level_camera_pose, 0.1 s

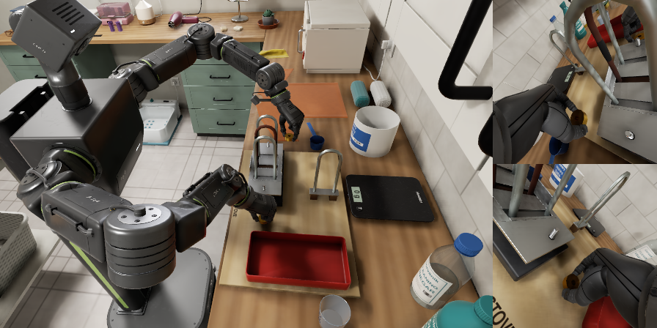R 10 672 497, 0 100 0, 99 0 14, 13, tips 14 21 105, 13 56 105, 5 38 53, -9 37 47, -18 35 43. L 107 599 767, -1 100 0, -70 0 71, 13, tips 14 -21 104, 13 -57 105, 5 -38 53, -9 -36 47, -18 -36 43. Base. Camera 1601, -4 68 73, 100 6 0
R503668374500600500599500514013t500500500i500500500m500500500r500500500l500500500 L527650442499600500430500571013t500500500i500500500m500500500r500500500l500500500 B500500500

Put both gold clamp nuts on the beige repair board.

R503669374500600500599499513000t501515496i502488496m500500501r500499500 L532658441500600500445500583000t501485496i502513496
